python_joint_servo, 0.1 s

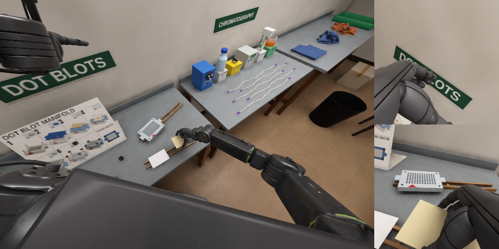R joints 42 15 -80 79 60 -32 26, 422 129 103, -34 40 -85, 75 66 0, 48, tips 13 -4 104, 12 77 105, 5 36 59, -8 34 52, -18 34 47. L joints 20 133 -13 142 -127 71 3, 425 432 579, 89 9 -45, 12 -99 4, 81, tips 13 10 103, 18 -89 104, 3 -89 105, -11 -90 102, -24 -88 86. Torso joints 869. Base. Camera 122 17 746, 54 12 -83, 22 -98 0
right.servo_j([0.738, 0.254, -1.400, 1.381, 1.043, -0.562, 0.450])
right.gripper.move(0.048)
right.move_thumb(0.013, -0.004, 0.104)
right.move_index(0.012, 0.077, 0.105)
right.move_middle(0.005, 0.036, 0.059)
right.move_ring(-0.008, 0.034, 0.052)
right.move_little(-0.018, 0.034, 0.047)
left.servo_j([0.356, 2.325, -0.235, 2.476, -2.224, 1.233, 0.053])
left.gripper.move(0.081)
left.move_thumb(0.013, 0.010, 0.103)
left.move_index(0.018, -0.089, 0.104)
left.move_middle(0.003, -0.089, 0.105)
left.move_ring(-0.011, -0.090, 0.102)
left.move_little(-0.024, -0.088, 0.086)
torso.move(0.869)
base.move(0.000, 0.000, 0.000)

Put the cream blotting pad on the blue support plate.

right.servo_j([0.792, 0.301, -1.348, 1.564, 0.981, -0.704, 0.595])
right.gripper.move(0.033)
right.move_thumb(0.013, 0.001, 0.105)
right.move_index(0.012, 0.073, 0.105)
right.move_ring(-0.008, 0.034, 0.053)
